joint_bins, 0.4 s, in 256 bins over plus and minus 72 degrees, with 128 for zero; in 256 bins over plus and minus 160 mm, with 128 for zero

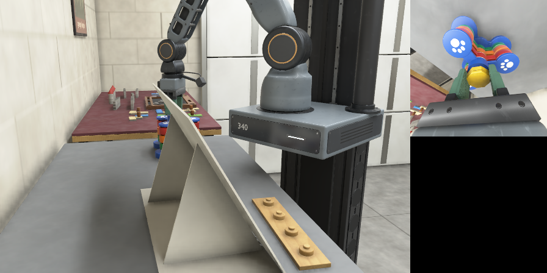R joints 69 25 125 0 30 169, 191 -340 143, 0 0 -100, 85 53 0, 40. Torso joints 594. Base. Camera 924 614 360, -65 -72 -25, -74 68 -1

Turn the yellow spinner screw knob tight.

128 128 128 128 128 126 150 128 128 128 128
